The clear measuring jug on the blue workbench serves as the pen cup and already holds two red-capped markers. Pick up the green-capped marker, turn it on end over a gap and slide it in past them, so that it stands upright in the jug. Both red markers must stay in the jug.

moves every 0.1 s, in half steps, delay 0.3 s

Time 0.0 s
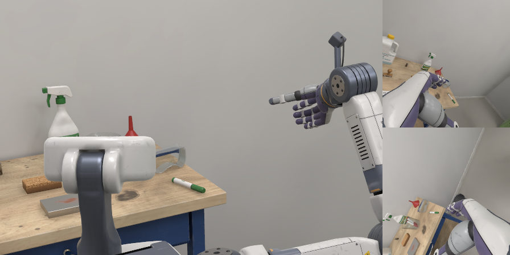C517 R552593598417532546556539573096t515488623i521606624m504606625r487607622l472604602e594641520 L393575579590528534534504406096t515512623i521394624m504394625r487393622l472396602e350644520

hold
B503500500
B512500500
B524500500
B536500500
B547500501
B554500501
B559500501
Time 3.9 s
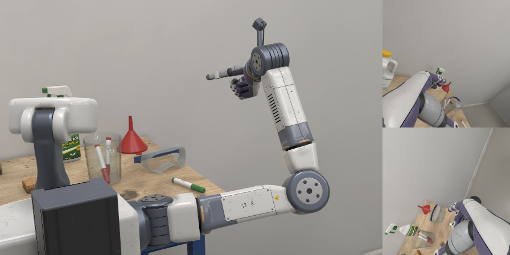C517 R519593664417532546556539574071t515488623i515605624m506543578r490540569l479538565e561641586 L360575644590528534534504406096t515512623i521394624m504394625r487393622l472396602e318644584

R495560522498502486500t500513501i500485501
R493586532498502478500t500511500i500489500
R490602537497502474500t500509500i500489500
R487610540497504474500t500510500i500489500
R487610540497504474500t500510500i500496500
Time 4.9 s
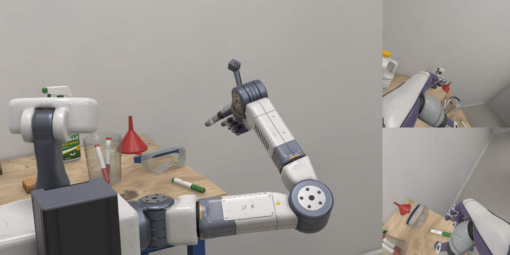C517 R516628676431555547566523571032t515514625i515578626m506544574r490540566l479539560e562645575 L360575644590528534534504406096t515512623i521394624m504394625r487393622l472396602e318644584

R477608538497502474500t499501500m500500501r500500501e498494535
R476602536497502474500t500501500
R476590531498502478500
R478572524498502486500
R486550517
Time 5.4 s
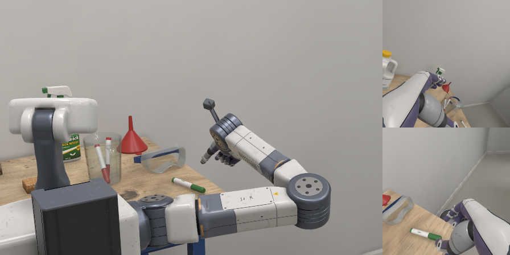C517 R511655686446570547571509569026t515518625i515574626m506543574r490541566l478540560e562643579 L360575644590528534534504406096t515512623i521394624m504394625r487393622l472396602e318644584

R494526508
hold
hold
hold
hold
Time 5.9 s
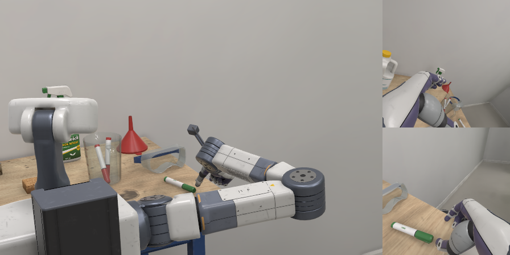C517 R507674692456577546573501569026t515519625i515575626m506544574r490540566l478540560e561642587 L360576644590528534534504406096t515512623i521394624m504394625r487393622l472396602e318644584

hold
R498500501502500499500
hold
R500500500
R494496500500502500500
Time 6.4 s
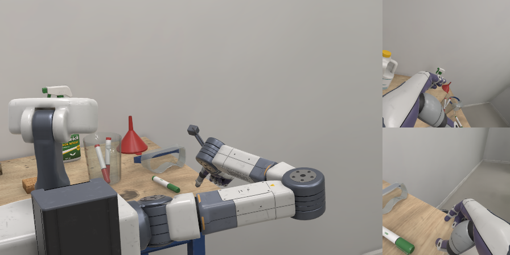C517 R507674692456577546573501569026t515519625i515575626m506544574r490540566l478540560e561642587 L360575644590528534534504406096t515512623i521394624m504394625r487393622l472396602e318644584

R475490498500506500500
R450484500500508500500
R430484504500512500500
R424492506500514500500
R442510509500512500500
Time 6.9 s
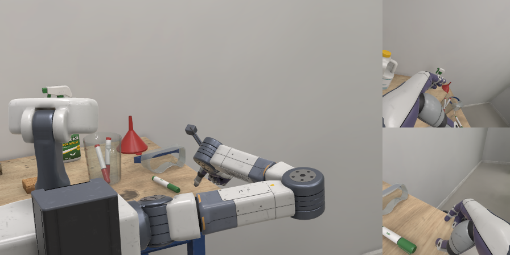C517 R504673692457577548574500567026t515519625i515575626m506544574r490540566l478540560e561643589 L360575644590528534534504406096t515512623i521394624m504394625r487393622l472396602e318644584

R468518509
R488512505
hold
hold
hold
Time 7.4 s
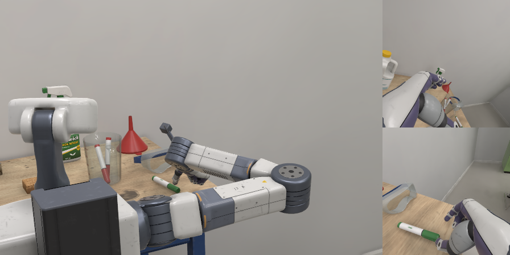C517 R490673693462577551580500560026t515519625i515575626m506544574r490540566l478540560e556647606 L360576644590528534534504406096t515512623i521394624m504394625r487393622l472396602e318644584

R486518509499502498500t500505500i500496500
R475532513499504498500t500506500i500494500
R474536516t500506500i500494500
R483530514t500505500i500494500
R492518509t500505500i500494500
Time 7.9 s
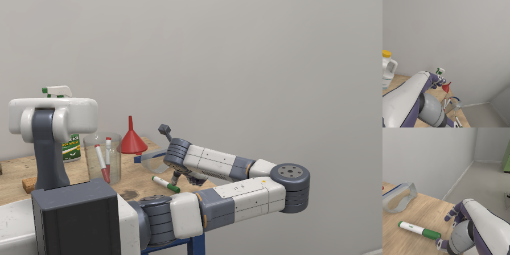C517 R489673694462577552580500560025t515519625i515575626m506544574r490540566l478540560e555647608 L360575644590528534534504406096t515512623i521394624m504394625r487393622l472396602e318644585

R497510505t500505500i500494500
Rt500505500i500494500
R498504501t500505500i500493500
Rt499503500i500493500
Rt500506498i501493498m500500499r500500499l500500499
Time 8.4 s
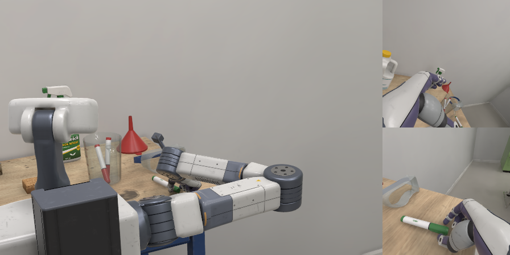C517 R485681697463577552581499559011t515528625i516565626m506544574r490540566l478540560e553649614 L360575644590528534534504406096t515512623i521394624m504394625r487393622l472396602e318644584

Rt501512496i502488495m500500497r500500497l500500498
Rt502518494i503484493l501500497
R498502501t501517494i502485494m500500497r500500497
Rt501518495i502485495m500500497r500500497l501501497
Rt501517495i502484495m500500497r500500497
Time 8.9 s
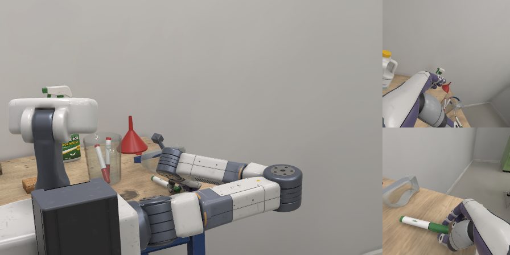C517 R485681697463577552581499559007t515530625i516561626m506544573r490540565l478540559e553650614 L360575644590528534534504406096t515512623i521394624m504394625r487393622l472396602e318644584

R500490500m500500497r500500497l500500498
R500470500499500498500m500500497r500500497l500500498
R495442504494494490500
R491418508487486475500m500500497r500501497l500501498
R485404510482480463500
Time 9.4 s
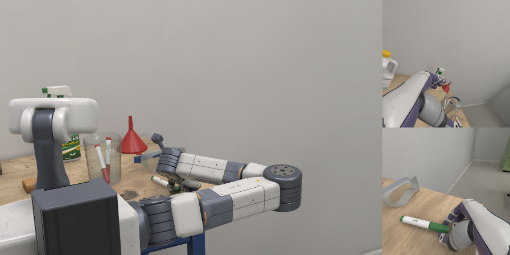C517 R484681697463577552581499559006t515531624i515561626m506544569r490540560l479540555e552650614 L360575644590528534534504406096t515512623i521394624m504394625r487393622l472396602e318644584

R479404512481478459500m500500497l500501498
R473406515481476459500r499501499e438490581 Le499500498
R470408517481476459500e429478580
R467412517482478460500m500501499r499502499e424466574
R464424520483480462500e431448558
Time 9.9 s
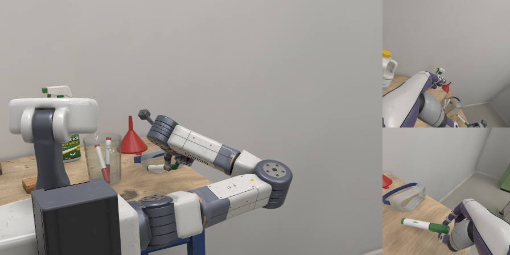C517 R482661698477589539572489569006t515531624i515561626m506544565r490541557l478541552e545651626 L360575644590528534534504406096t515512623i521394624m504394625r487393622l472396602e318644584

R463428521485480463500e440418537
R457426523483480462500e442404525
R452422524483478462500e430402522
R444422529482476460500e419410521
R438430531482476460500e411414515
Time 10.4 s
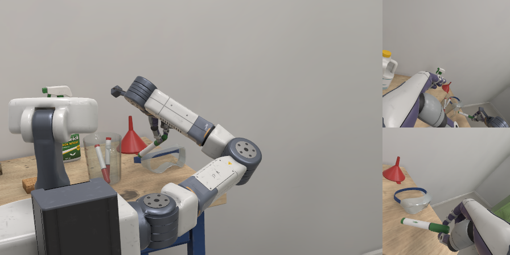C517 R474640702504597522550479584007t515531624i515561626m506545563r490543556l478542551e527639643 L360576644590528534534504406096t515512623i521394624m504394625r487393622l472396602e317644584

R432438534481478459500e403408503
R430444535482478460500e398422500
R424452537484476459500e388442503
R420466541484476459500e379462505
R417480544482476460500
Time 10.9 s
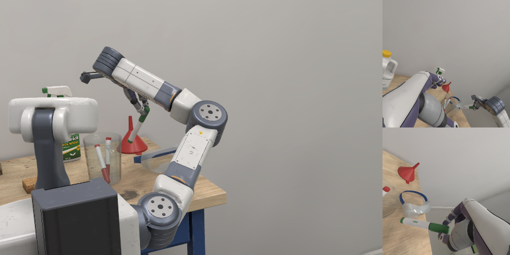C517 R461621709537593510525480595007t515531624i515561626m506545563r490543556l478542551e505615646 L360576644590528534534504406096t515512623i521394624m504394625r487393622l472396602e317644584

R420492541482478463500
R433504535487482469500
R451510526492486478500
R475510513495492488500
hold
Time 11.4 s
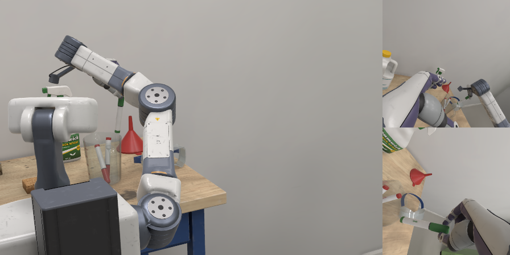C517 R442611718566575506500492600007t515531624i515561626m506545563r490543556l478542551e473605646 L360576644590528534534504406096t515512623i521394624m504394625r487393622l472396602e317644584

hold
hold
hold
hold
hold
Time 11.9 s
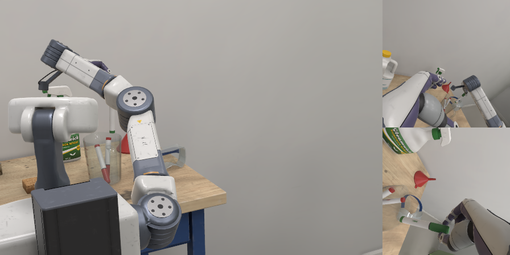C517 R436612722573568508493496600007t515531624i515561626m506545563r490543556l478542551e463607645 L360575644590528534534504406096t515512623i521394624m504394625r487393622l472396602e317644584

R500502503
hold
hold
hold
R500502500502500499500
R500516500503502497500
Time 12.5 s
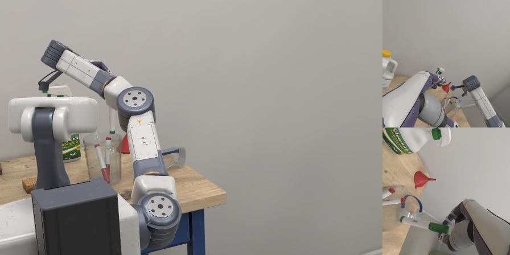C517 R436613722573568508493496600007t515531624i515561626m506545563r490543556l478542551e463607646 L360575644590528534534504406096t515512623i521394624m504394625r487393622l472396602e317644584

R498534501503504495500
R497560503503504495500
R497582503e525528518
R500596503e530532520
R500598503e525536521
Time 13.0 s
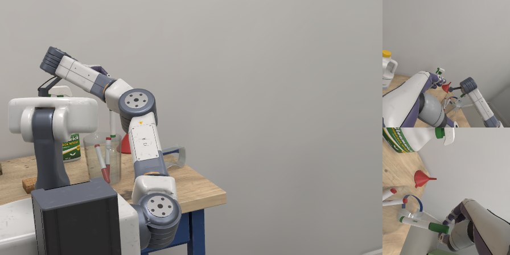C517 R435617722575566508494494600007t515531624i515561626m506545563r490543556l478542551e464608647 L360575644590528534534504406096t515512623i521394624m504394625r487393622l472396602e317644584

R498596501e520538520
R497588500
R497572500
R498554501
R500534500
